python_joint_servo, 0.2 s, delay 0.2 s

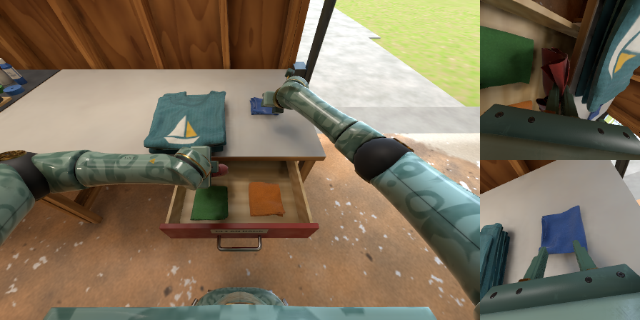R joints 77 11 -59 48 52 -54 -130, 790 -125 886, 73 15 -66, 9 -99 -13, 49. L joints 77 34 -92 121 59 -103 33, 506 105 845, 62 -1 -78, 78 1 62, 6. Torso joints 268. Base. Head 0 52. Camera 171 0 1296, 62 0 -78, 0 -100 0
right.servo_j([1.335, 0.200, -1.037, 0.841, 0.901, -0.940, -2.278])
right.gripper.move(0.049)
left.servo_j([1.350, 0.596, -1.614, 2.106, 1.030, -1.795, 0.571])
left.gripper.move(0.006)
torso.move(0.268)
base.move(0.000, 0.000, 0.000)
head.move(-0.001, 0.900)

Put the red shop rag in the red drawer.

left.servo_j([1.295, 0.589, -1.641, 2.084, 0.964, -1.761, 0.574])
left.gripper.move(0.007)
